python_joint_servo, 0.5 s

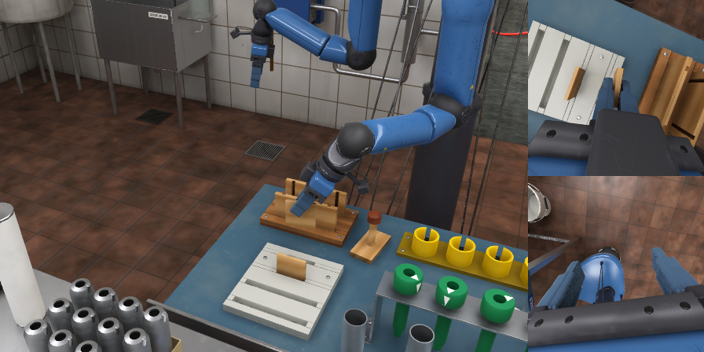R joints 39 -7 122 0 -107 164, 331 -421 204, 11 -9 -99, -41 -91 3, 94. L joints 18 -11 112 24 -81 -51, 447 243 158, 43 -27 -86, -54 -84 0, 11. Torso joints 845. Base. Camera 840 1169 891, -27 -80 -54, -95 32 -1
right.servo_j([0.689, -0.129, 2.136, 0.004, -1.869, 2.871])
right.gripper.move(0.094)
left.servo_j([0.316, -0.199, 1.958, 0.413, -1.409, -0.883])
left.gripper.move(0.011)
torso.move(0.845)
base.move(0.000, 0.000, 0.000)

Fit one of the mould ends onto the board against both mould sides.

right.servo_j([0.688, -0.128, 2.135, 0.004, -1.869, 2.871])
left.servo_j([-0.194, -0.300, 2.080, -0.110, -1.277, 0.219])
left.gripper.move(0.000)
